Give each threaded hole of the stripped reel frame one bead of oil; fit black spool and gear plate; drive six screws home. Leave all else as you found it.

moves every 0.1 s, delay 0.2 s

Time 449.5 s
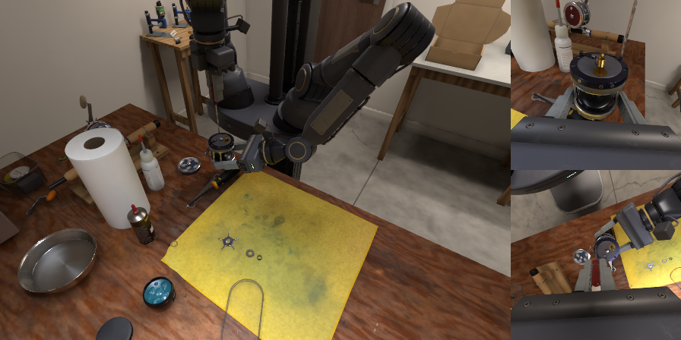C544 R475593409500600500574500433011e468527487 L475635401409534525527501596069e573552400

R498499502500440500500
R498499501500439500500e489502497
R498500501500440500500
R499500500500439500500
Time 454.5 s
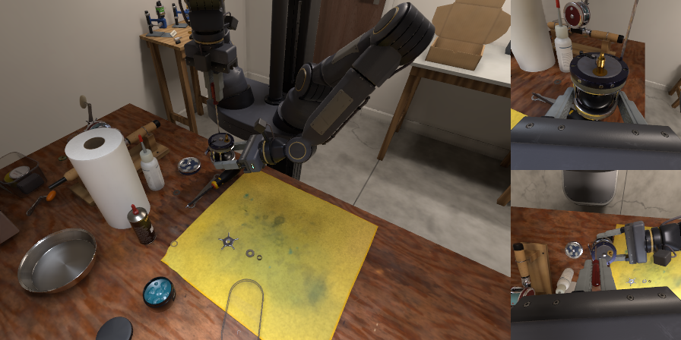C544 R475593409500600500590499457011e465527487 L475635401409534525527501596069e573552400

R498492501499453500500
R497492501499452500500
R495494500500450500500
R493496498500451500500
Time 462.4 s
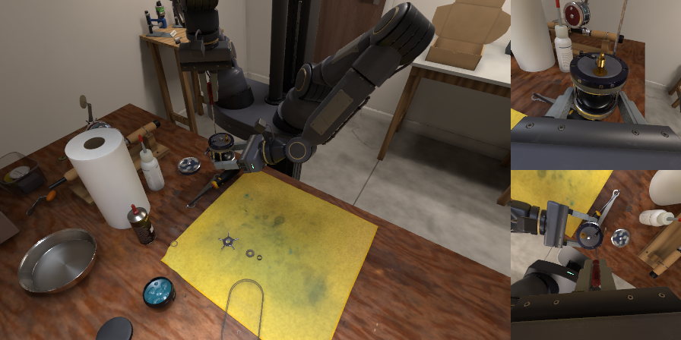C544 R472592406501600500401500490011e443534480 L475635401409534525527501596069e573552400

R499504501500525500500
R498501502500547500500
R498501502500559500500
R498501502500561500500
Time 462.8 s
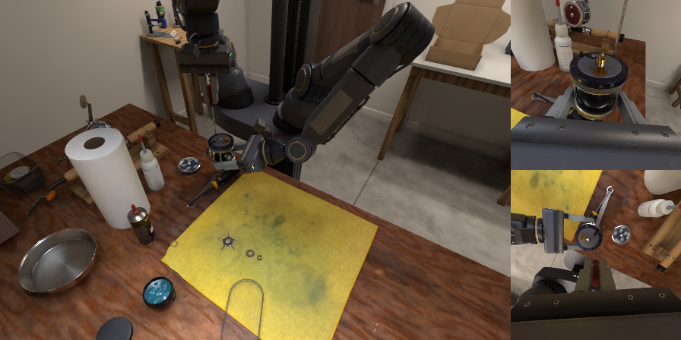C544 R472594406501600500401501514011e443534480 L475635401410534525527501596069e573552400

R499501503500560500500e514494505
R499501503500560500500
R499501503500562499500
R499501504501561499500
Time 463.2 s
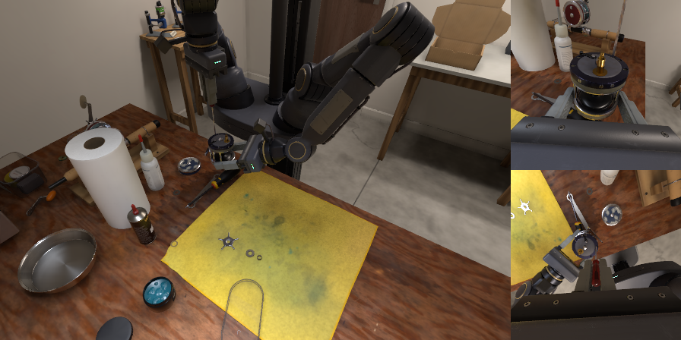C544 R471594407500600499449501586011e448531482 L475635401410534525527501596069e573552400

R500501504501560499500
R501501504501562500500
R501501504500562499500
R501501503500561499500
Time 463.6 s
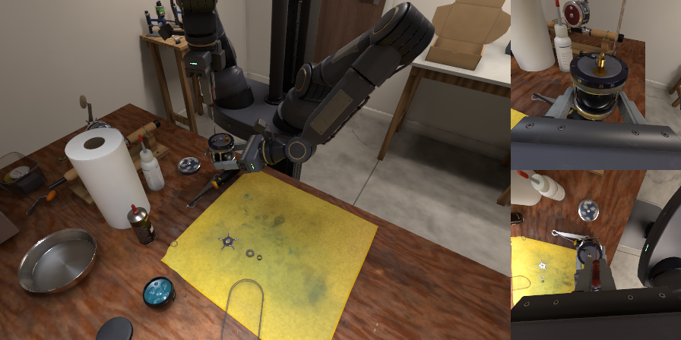C544 R471594407500600500535500594011e453529484 L475635401410534525527501596069e573552400

R501501503501562499500e516498501
R502501502501562499500
R503501502501562500500
R502501502501561499500
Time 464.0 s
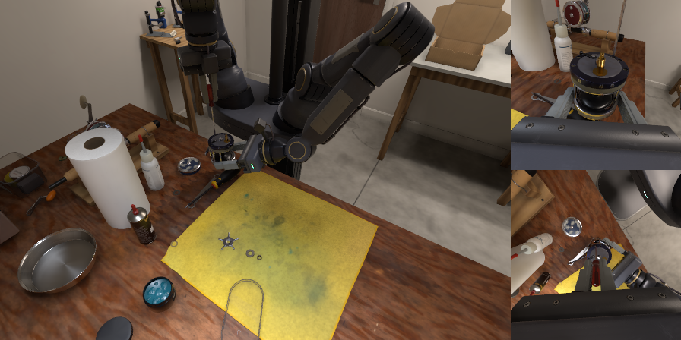C544 R472594408501600499595500530011e458528486 L475635401410534525527501596069e573552400

R501501502500561499500
R502501502500561500500
R502501501501560500500
R502501500501561499500e520502497
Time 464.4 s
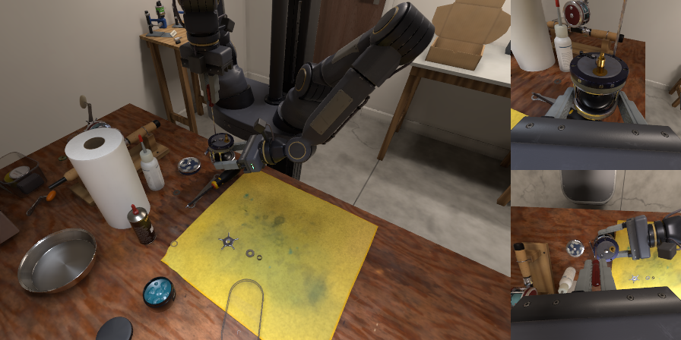C544 R472594408501600499583499445011e464528486 L475635401410534525527501596069e573552400

R501501500500562499500
R501501501500562499500
R500501501500561499500
R500501500501561499500
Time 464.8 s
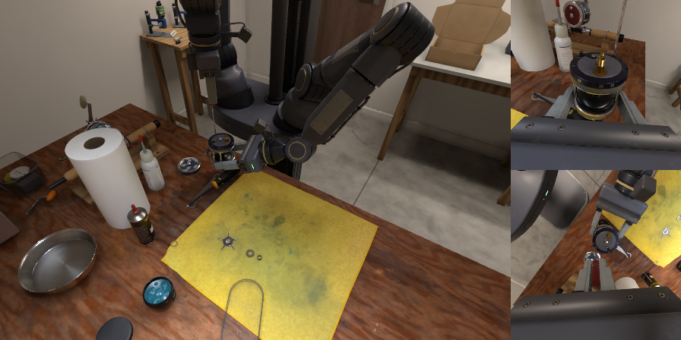C544 R473594407500600499509499400011e472528486 L475635401410534525527501596069e573552400

R500501500501561499500
R499501500500562499500
R499501501500561500500
R499501501501556500500e522507495
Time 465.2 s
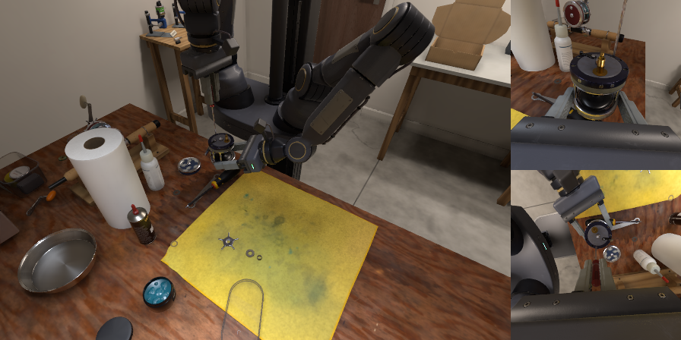C544 R473594407501600500427500431011e479529485 L475635401410534525527501596069e573552400

R499498501500535500500
R500495502500510499500
R501496502500478499500
R501497502500454500500
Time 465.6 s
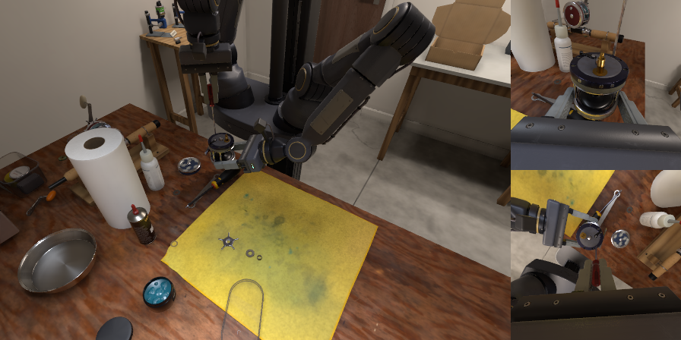C544 R472593406500600500401500488011e487531484 L475634401409534525527501596069e573552400

R501499503499443500500
R501499503499440500500
R500499503499440500500
R500499503500440500500
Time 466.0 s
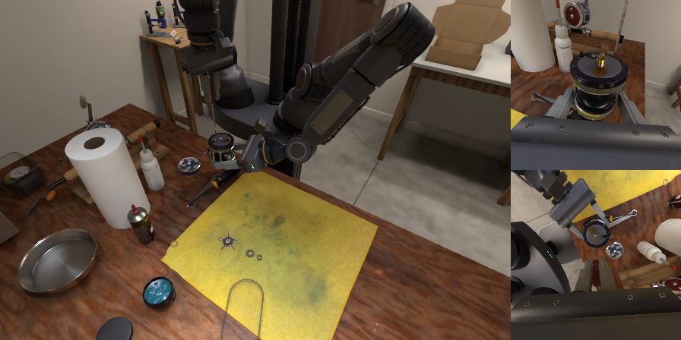C544 R473593407501600500430500428011e481529485 L475635401409534525527501596069e573552400

R500499503500441500500
R500499503499441500500e486499501
R499499504499439500500
R499499504500440500500
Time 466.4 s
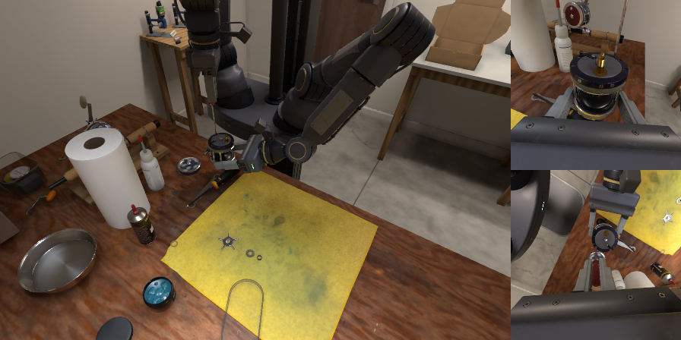C544 R473593407501600500512500401011e473528486 L475635401409534525527501596069e573552400

R498499503500441500500
R498500502500440500500
R498500502499440500500
R498499502499439500500
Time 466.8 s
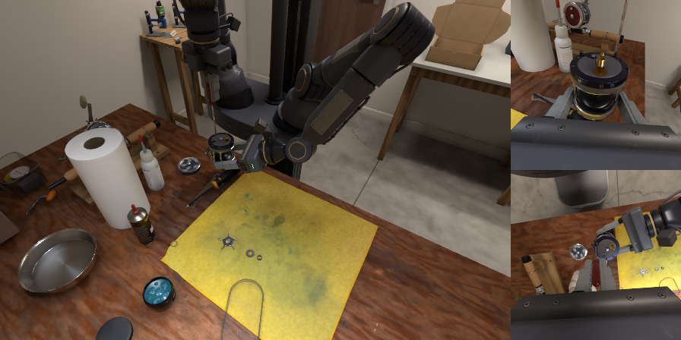C544 R472592408501600500585499447011e466528486 L475635401409534525527501596069e573552400

R498499502499440500500
R498499501500440501500
R499499500500440501500e491502496
R499499500499440500500
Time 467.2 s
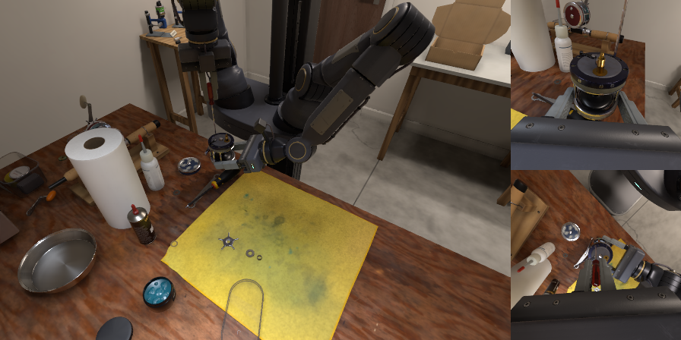C544 R472593408501600500594499534011e459528486 L475635401409534525527501596069e573552400

R499500500499439500500
R499500500499439500500
R499499500500440500500
R500499500500440501500
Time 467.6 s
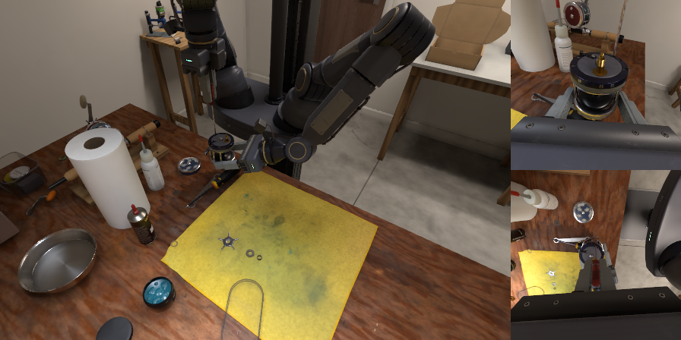C544 R471593407501600499533500595011e454529484 L475635401409534525527501596069e573552400

R501499500499441500500
R501499501499439500500
R501499501499439500500e492504496
R501500501500440500500
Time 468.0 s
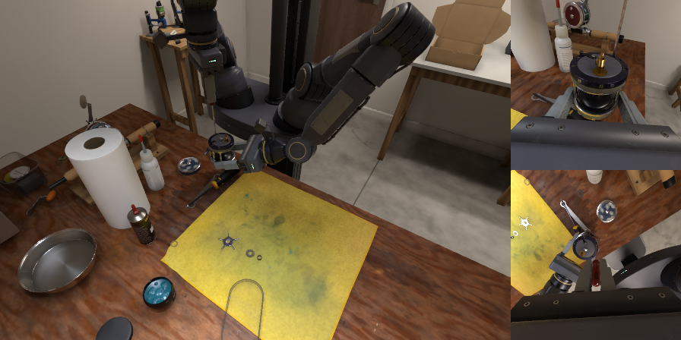C544 R472592407501600500446501584011e449531482 L475635401409534525527501596069e573552400

R502499501500439500500
R501499501499444500500
R500499501499465500500
R500500502
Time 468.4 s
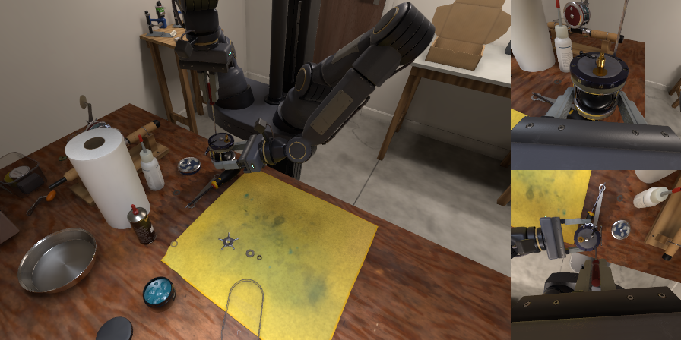C544 R472592406501600500401501511011e445533480 L475635401409534525527501596069e573552400

hold
R500499502500500500500
hold
hold
R500503502
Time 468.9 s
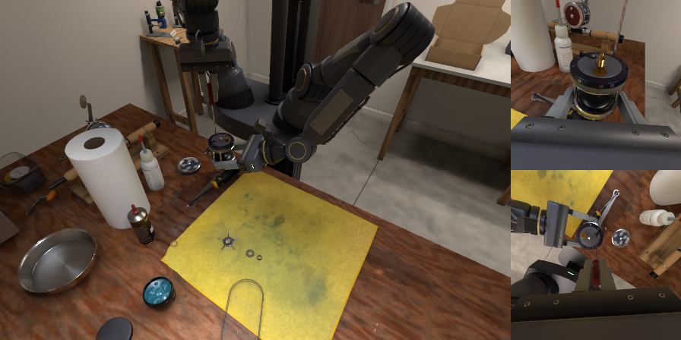C544 R472592406501600500401501490011e443534480 L475635401409534525527501596069e573552400

R499505502500504500500
R498504501500525500500
R498502501500547500500
R498501502500559500500
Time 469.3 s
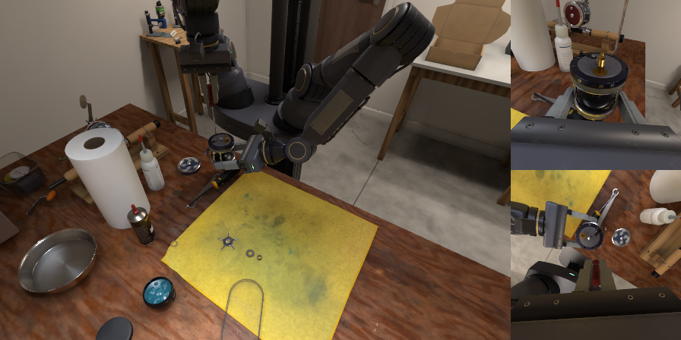C544 R472594407501600500400501496011e443534480 L475635401409534525527501596069e573552400

R498501503500561500500
R498501503500561500500
R498501503501562500500
R499501503501562499500e514495504
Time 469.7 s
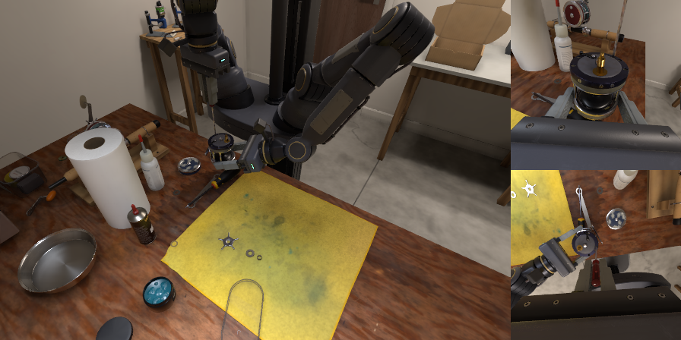C544 R471594407501600499431501572011e446532482 L475635401410534525527501596069e573552400

R500501504501561499500
R501501504501560500500
R500501504501560500500
R501501503500560499500
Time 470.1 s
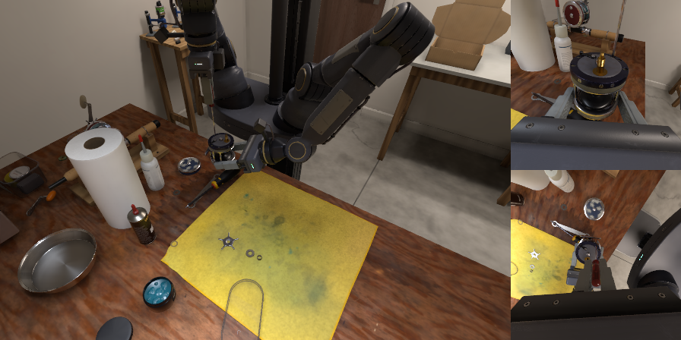C544 R471594407501600499514500599011e452530484 L475635402410534525527501596069e573552400

R501501503500562499500
R502501503501562499500
R502501503501560499500
R502501503501560499500e517499501
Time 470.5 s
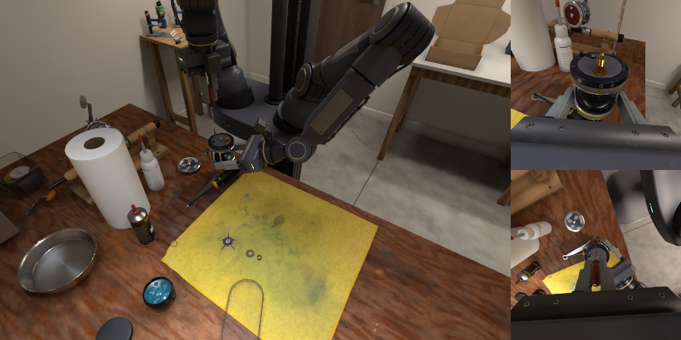C544 R471594408500600499586500551011e457528485 L475635401410534525527501596069e573552400

R502501502501562499500
R502501502501560499500
R502501501500562499500
R502501501500561500500
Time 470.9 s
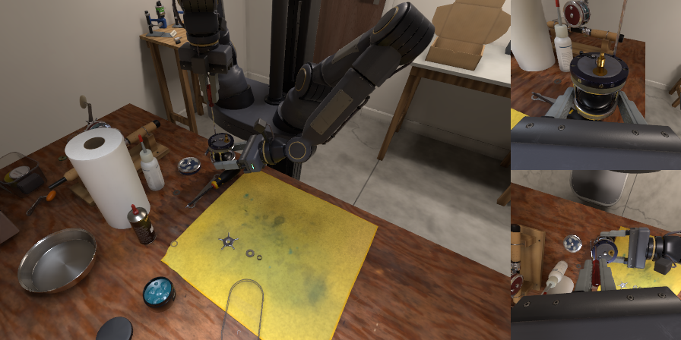C544 R472594408501600500594499465011e463528486 L475635401410534525527501596069e573552400

R501501501501561500500
R501501500501560499500
R501501500500560499500
R500501500500561499500e521503498
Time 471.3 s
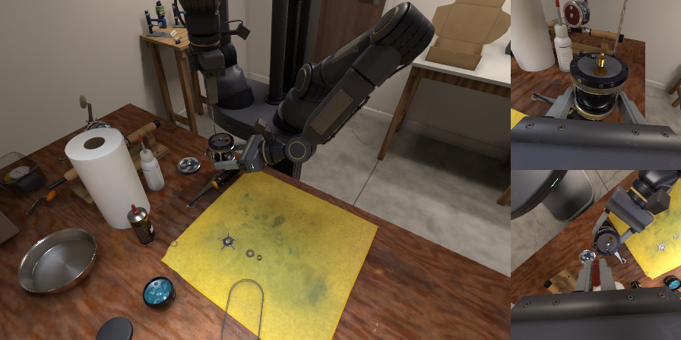C544 R473594408500600500530500405011e470528486 L475635401410534525527501596069e573552400

R500501500500561499500
R500501500500561499500
R499501500500560499500
R499501501500561499500
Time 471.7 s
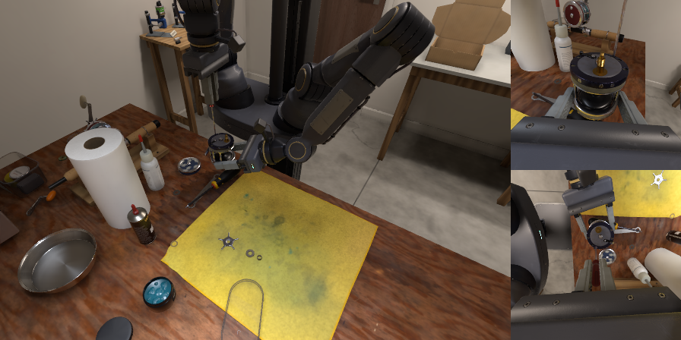C544 R473594407501600499444500417011e478529485 L475635401410534525527501596069e573552400

R499501501501557499500
R500498501500537500500
R500495501500509500500
R500495502500478500500
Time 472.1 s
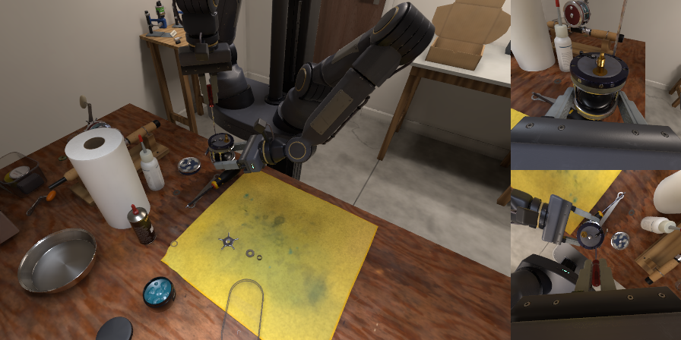C544 R472594406501600500401501485011e485531484 L475635401410534525527501596069e573552400

R501497503500453500500
R501499503499442500500
R501499503499440500500
R501499503499440500500e485497502
